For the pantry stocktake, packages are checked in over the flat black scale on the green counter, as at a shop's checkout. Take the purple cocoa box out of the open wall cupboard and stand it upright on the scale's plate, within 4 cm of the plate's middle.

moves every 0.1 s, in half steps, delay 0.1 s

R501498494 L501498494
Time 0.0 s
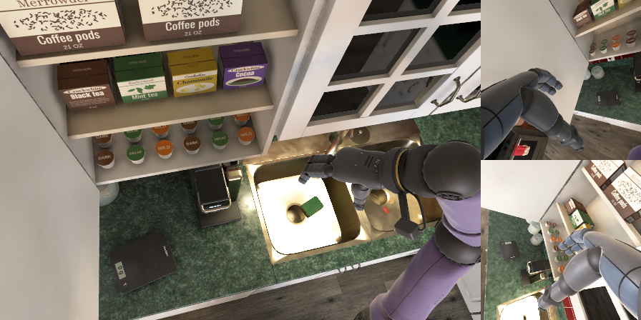C564 R553642306501600500415501552082t517489604i526592607m507592607e618656289 L500642241500600499585500448083t517511604i526408607m507408607e523652176

R501492494 L503494495e494498503
R502478496e503478495 L503480495e484488505
R502462496e505460491 L500462496e483476511
R501448494e501450489 L498448495e506474531
R501442494e496448491 L500442496e531476539
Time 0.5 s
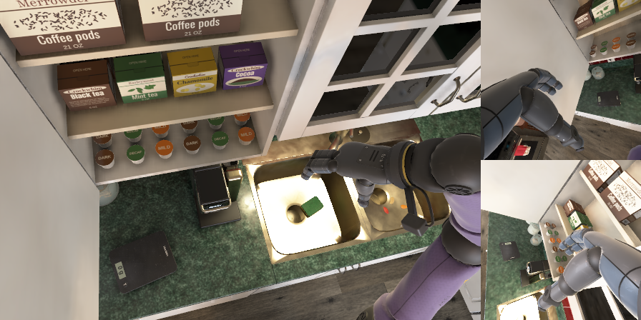C564 R553637306501600500415501552082t517489604i526592607m507592607e618652287 L500636241500600500585499448083t517511604i526408607m507408607e521649177

R502446496e495450493 L504448497e526468523
R502452496e500454496 L505450496e507458504
R501460494e507458499 L500458496e471450482
R499476493e510472503 L498474495500500500500e450456471
Le469480481
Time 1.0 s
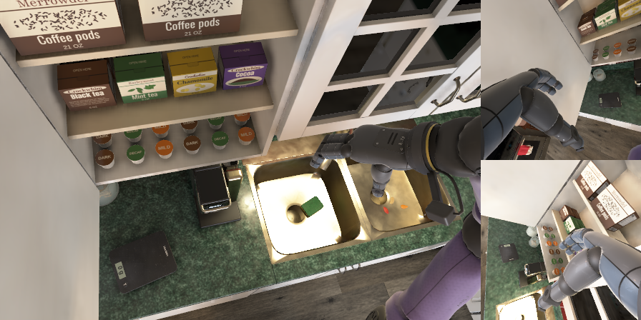C564 R554624306501600500415501552082t517489604i526592607m507592607e618638286 L500624241500600499585499447083t517511604i526408607m507408607e523639181

hold
L505500496
hold
hold
R504508502506504506500
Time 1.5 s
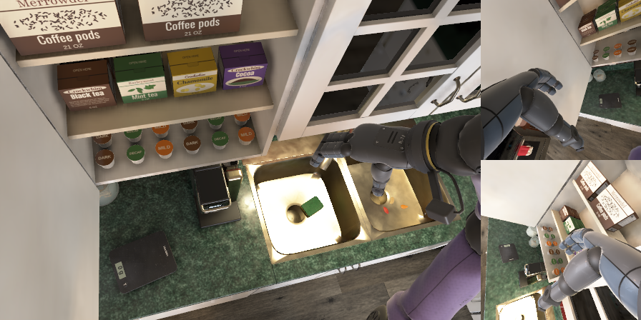C564 R553624306501600500415501552082t517489604i526592607m507592607e619637286 L500624241500600499585500448083t517511604i526408607m507408607e519636178

R504524514511508508500
R512540524516514513500
R515552531518518517500
R520562535521516520500
R522568539523514521500
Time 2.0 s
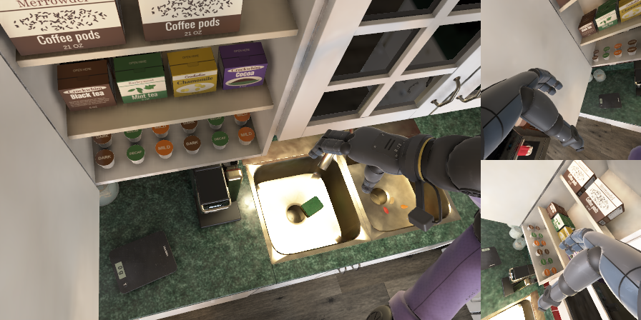C564 R555635313490599514422484560082t517489604i526592607m507592607e630645291 L500624241500600499585500448083t517511604i526408607m507408607e519636178

R524572545526512523500
R523576551528508524500
R514576555527502521500
R504574556525498520500
R489566551521498520500
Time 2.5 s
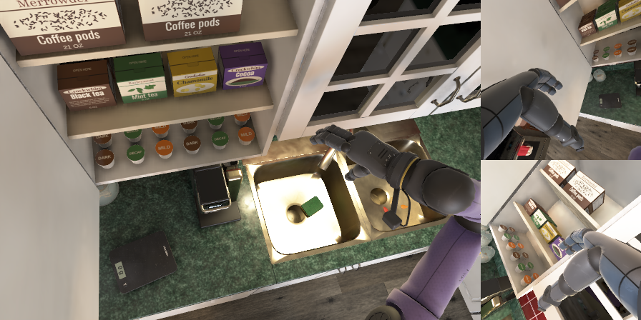C564 R560655328471588538433454557082t517489604i526592607m507592607e643673305 L500624241500600500585500448083t517511604i526408607m507408607e519636178

R474556540518500521500
R465548536516500520500e422632549
R451548540513504523500e416632534
R437548546510510528500e429610514
R425544551508514527500
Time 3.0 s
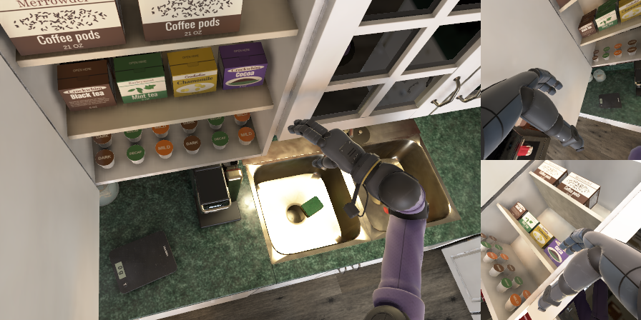C564 R549670341454573550446432550082t517489604i526592607m507592607e627710320 L500624241500600500585500448083t517511604i526408607m507408607e519636178

R418528547507516522500
R429512548502520513500e448502513
R447500553496528507500e425502517
R456486549490530502500e398496516
R463468535487528495500e383482510 Le497500501
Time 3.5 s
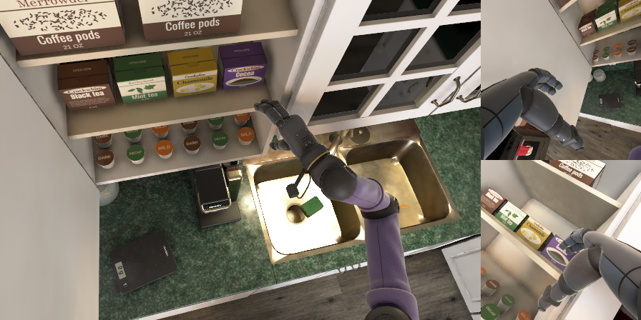C564 R531675356456567560466426558082t517489604i526592607m507592607e612719322 L500624241500600500585500447083t517511604i526408607m507408607e519636178

R467460523482526491500
R470456522479526489500
R477458522479524489500
R482460520481522490500
R486466518482520491500
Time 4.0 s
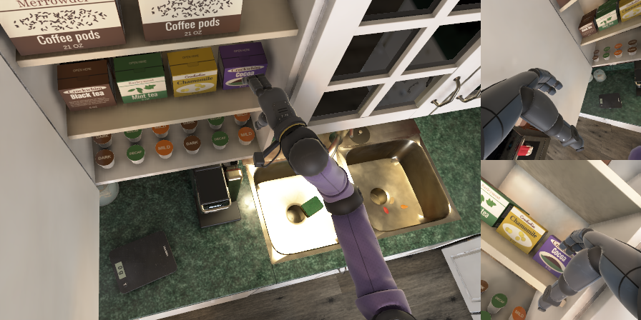C564 R523666364476580554476441577082t517489604i526592607m507592607e584707323 L500624241500600500585500448083t517511604i526408607m507408607e519636178

R487472511486514492500
R493480505493508496500
R498488499498504499500
hold
hold
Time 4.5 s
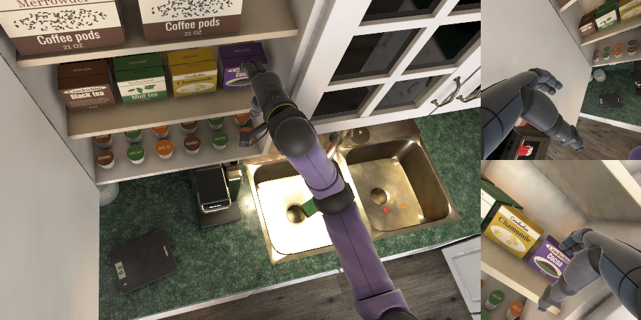C564 R520661366485586549481449584082t517489604i526592607m507592607e574697321 L500624241500600499585500448083t517511604i526408607m507408607e519636178

hold
R500498496
hold
R500496491
hold
hold
